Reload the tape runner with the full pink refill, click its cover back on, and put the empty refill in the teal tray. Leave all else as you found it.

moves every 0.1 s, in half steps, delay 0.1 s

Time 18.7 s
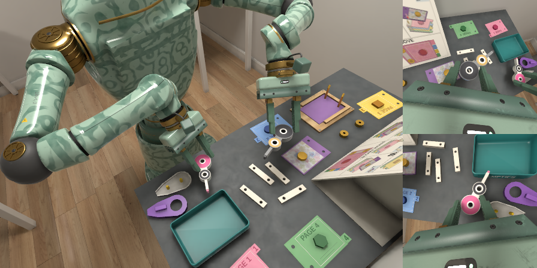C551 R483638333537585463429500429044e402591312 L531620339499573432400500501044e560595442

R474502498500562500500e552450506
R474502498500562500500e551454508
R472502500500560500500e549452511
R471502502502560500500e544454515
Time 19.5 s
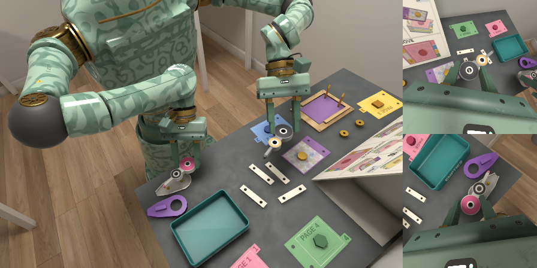C551 R471639332492586449401500514044e422569316 L531620339499573432400500501044e559595442

R481500505500538500500e510504503
R487500504500526500500
R494500501500514500500
hold
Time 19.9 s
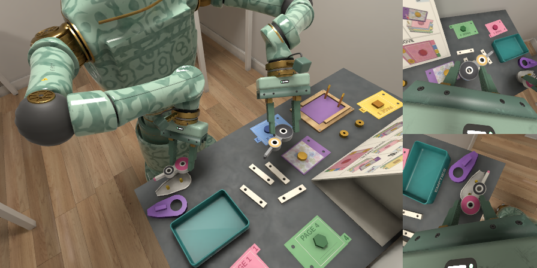C551 R467640333480586452408500539044e424569317 L531620339499573432400500501044e560595442

hold
hold
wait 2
R494500485500496500500
R489504468500494498500
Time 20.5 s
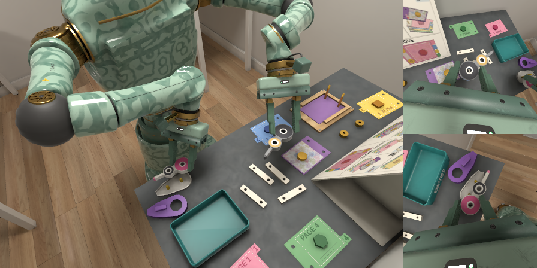C551 R467640333479586453408500540044e424569317 L531620339499573432400500501044e560595442

R488510470500494498500
R493516479
R497520490
R500522498
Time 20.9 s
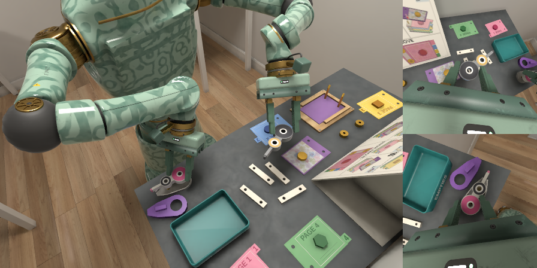C551 R465643326481586452407500537044e419570315 L531620339499573432400500501044e560595442

R500522502
R500518502e506504501
R498510500e506494503
R498500500e504490503
